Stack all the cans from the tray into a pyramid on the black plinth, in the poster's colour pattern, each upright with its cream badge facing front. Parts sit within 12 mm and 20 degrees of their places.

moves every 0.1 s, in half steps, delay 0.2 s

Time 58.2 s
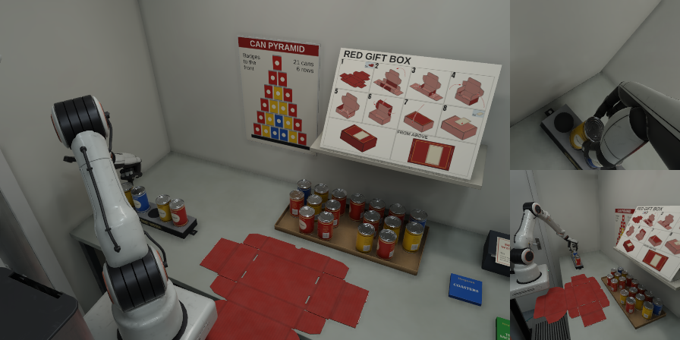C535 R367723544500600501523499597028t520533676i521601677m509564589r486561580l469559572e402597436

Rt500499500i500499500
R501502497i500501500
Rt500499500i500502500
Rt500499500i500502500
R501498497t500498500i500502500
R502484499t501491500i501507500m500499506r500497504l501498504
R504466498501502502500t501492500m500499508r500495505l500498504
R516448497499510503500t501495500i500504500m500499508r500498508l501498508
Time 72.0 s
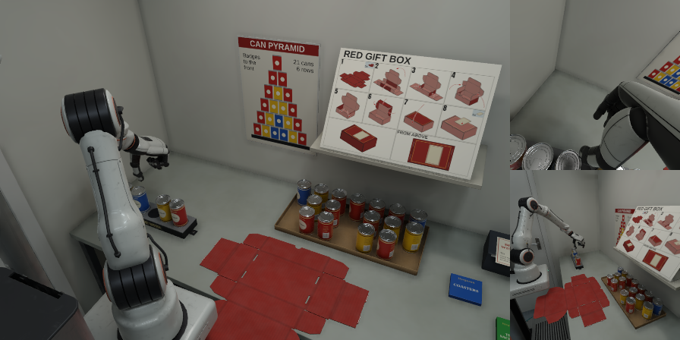C535 R397707547487599510565501576041t521523676i521609678m509562605r486557592l470556584e413590428

R627510478494530492500
R628512480494528492500l501500500
R627512482495526494500
R627512484495526494500
R627512484496524495500
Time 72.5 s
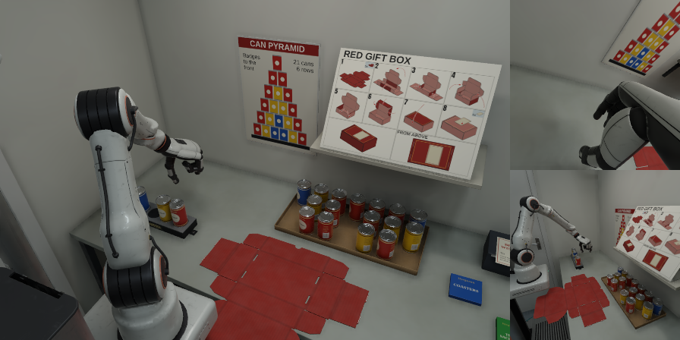C535 R428710542494600508582500558041t521523676i521609678m509562605r486558594l469556585e420589428

R629512488496522495500
R630510490496522495500
R629510492496520495500
R628510495496518495500
R629510497496514495500
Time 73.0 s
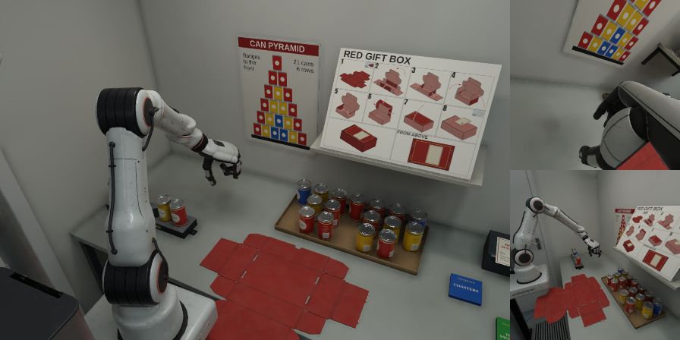C535 R462713538497600504592501539041t521523676i521609678m509562605r486558594l470556585e429592433

R630510499498512496500
R631510502500510496500
R631510505500508496500
R629510506501506497500
R628510508
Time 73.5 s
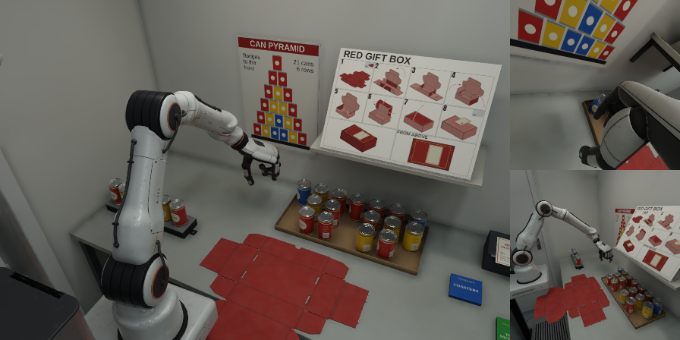C535 R497716538499600500596501527041t521523676i521609678m509562605r486558594l470556585e441597440

R619508508
R604506509
R574504507
R546502505
R521500503
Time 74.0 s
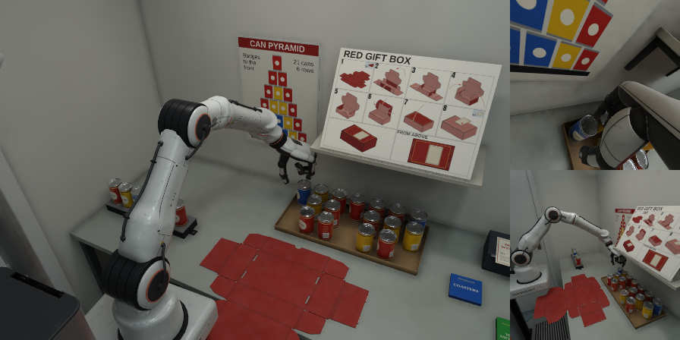C535 R531719541499600499597501525041t521523676i521609678m509562605r486558594l470556585e456607446

R507500501
hold
hold
hold
hold
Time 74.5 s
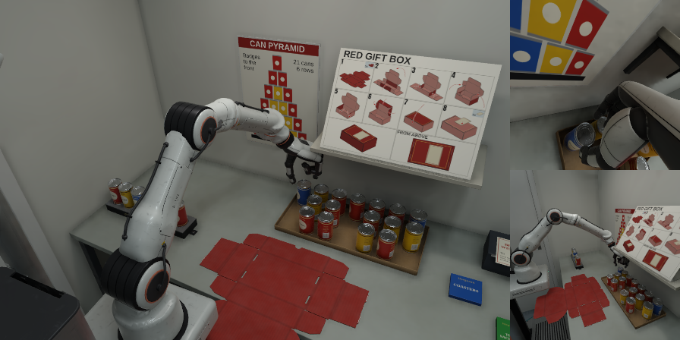C535 R536719541500600500597500524041t521523676i521609678m509562605r486558594l470556585e459610448

R497498499
hold
hold
hold
R498510496
R498522496
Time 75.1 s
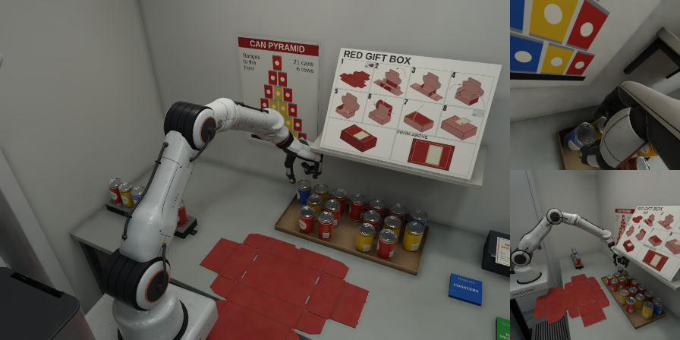C535 R535719541500600500597500524041t521523676i521609678m509562605r486558594l470556585e458610448

R498528496
R498528496t500504500i500498500
R498530496t500509500i500492500
R499530498t500502500i500497500
R502516499499500498500t500508499i501492499m500500499r500500499l500500498
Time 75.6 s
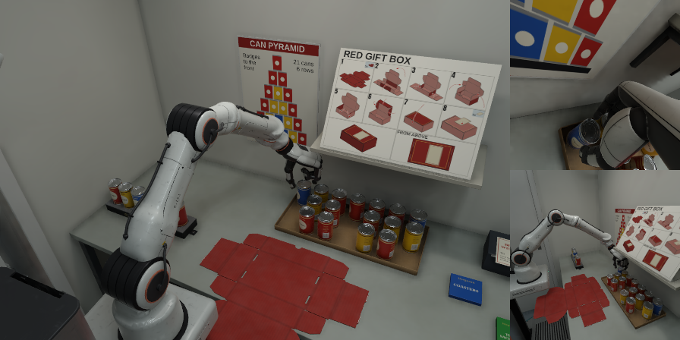C535 R535726541500600500597500524039t521525677i521608678m509562605r486558594l470556585e459611449

R499504498t501519497i502482497m500500496r500500496l500500496
Rt502531493i503471493m500500495r500500496l501500496
R499498498t503529492i504471492m500500495r500500496l501501496
Rt503531492i504469492m500500495r500500496l501501496
Rt503530492m500500496r500500496
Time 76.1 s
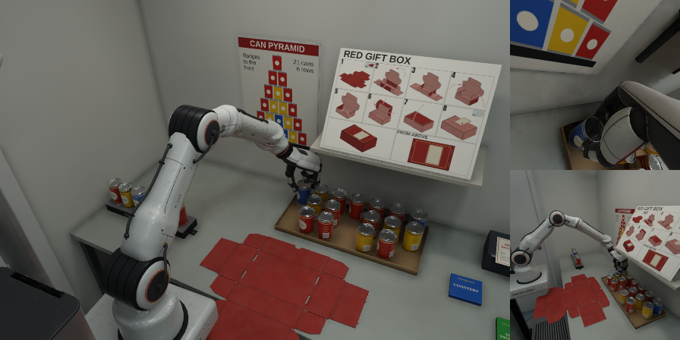C535 R535729541501600500597499524026t521534676i522601677m509562601r486557590l470556581e460613450

Rm500500496r500501496l500501497
R499498498i503469491m500500496r500501496l500501497
R499496498m500500496r499501496l500501497
R499482498m501500496r499501496l500501497
R499464498m500501497
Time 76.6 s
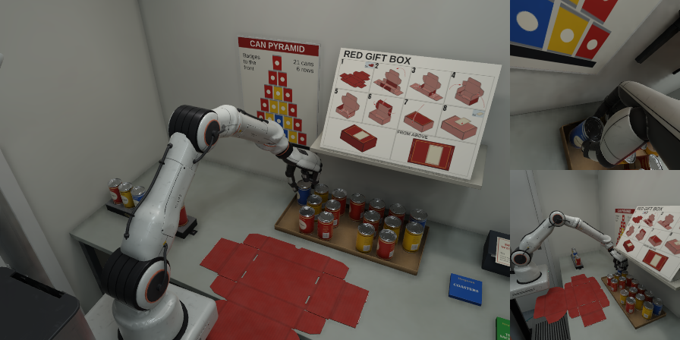C535 R535729541501600500597499524026t521534676i522601678m509562594r486558584l470558576e460613450

R496448500r500502498l500501498
R485440505m500502498
R457440516500498500500
R426444526500496500500r499502499
R399450530500492500500
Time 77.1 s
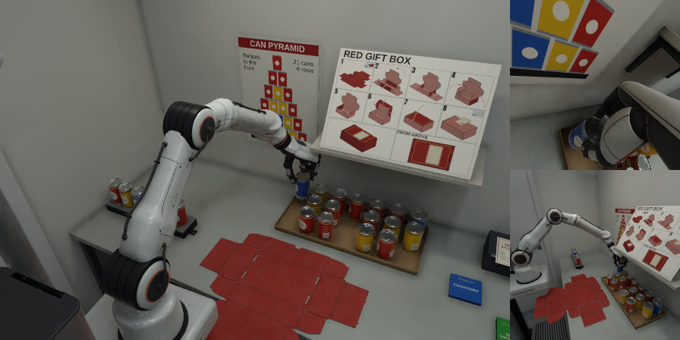C535 R534720541501600500597499524027t522534676i521601677m509563590r486560580l469559572e458610448

R384454530498488501500
R375456530498484501500
R374458524499482503500
R373460518499480503500
R373464511499480503500
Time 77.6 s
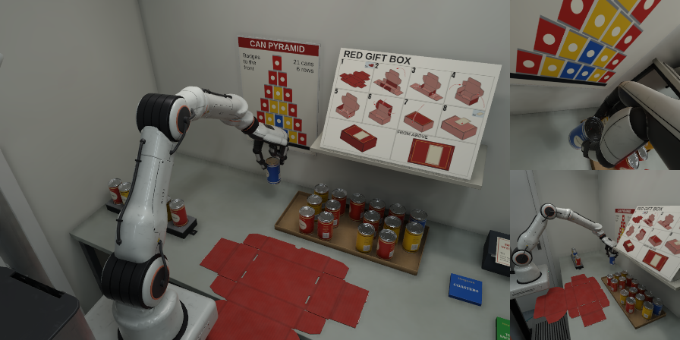C535 R503706550502600500594498535027t522534676i521601677m509564589r485561579l469559572e445602445

R370466506499478503500
R370466502499478503500t501530492i505470492
R371468494499476503500
R371472488499476503500
R368476478499474503500
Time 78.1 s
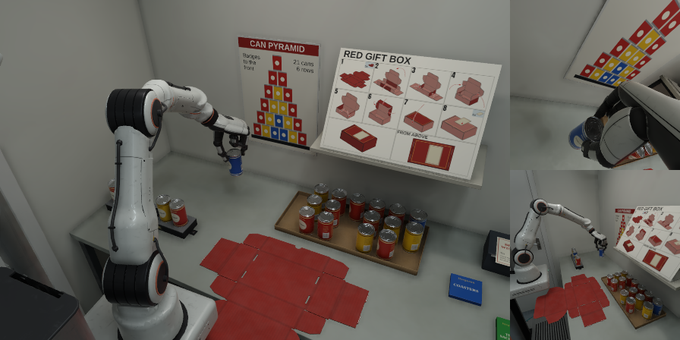C535 R468697553502600500585498552027t521534676i521601678m509564589r485561579l469559572e432594437

R370480473499474503500
R371482466500474504500
R373484460500474504500
R375490455499472503500
R376494448499470503500
